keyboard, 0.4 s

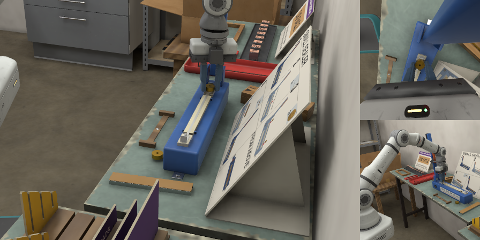R 96 508 1134, 0 100 0, 99 0 15, 25. Base. Camera 592, 2 47 88, 100 -4 0

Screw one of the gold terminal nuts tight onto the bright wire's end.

> a3 w1 e38 x5
